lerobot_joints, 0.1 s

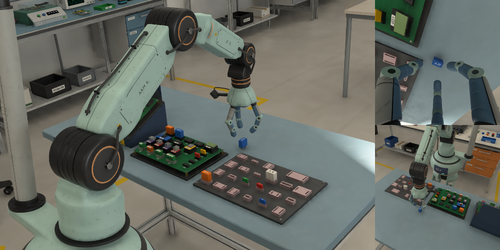R joints -7 45 70 -1 57 13, 603 81 67, 0 0 -100, 100 -9 0, 52, tips 0 -42 147, 26 15 147, -26 15 147. Torso joints 286. Base. Camera -464 -789 740, 62 66 -43, 69 -71 -9
{"j1.pos": -7.4, "j2.pos": 45.2, "j3.pos": 70.4, "j4.pos": -0.9, "j5.pos": 57.4, "j6.pos": 12.9, "grip.pos": 37, "thumb_x.pos": 0.0, "thumb_y.pos": -41.7, "thumb_z.pos": 147.1, "index_x.pos": 26.3, "index_y.pos": 15.2, "index_z.pos": 146.8, "middle_x.pos": -26.1, "middle_y.pos": 15.0, "middle_z.pos": 146.9, "t1.pos": 286.0, "forward.pos": 0.0, "left.pos": 0.0, "turn_left.pos": 0.0}

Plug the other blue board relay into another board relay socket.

{"j1.pos": -7.4, "j2.pos": 45.1, "j3.pos": 70.7, "j4.pos": -0.8, "j5.pos": 57.3, "j6.pos": 33.5, "grip.pos": 26, "thumb_x.pos": 0.0, "thumb_y.pos": -28.7, "thumb_z.pos": 147.0, "index_x.pos": 22.0, "index_y.pos": 12.8, "index_z.pos": 146.8, "middle_x.pos": -21.8, "middle_y.pos": 12.7, "middle_z.pos": 146.8, "t1.pos": 286.0, "forward.pos": -0.1, "left.pos": -0.1, "turn_left.pos": 0.0}
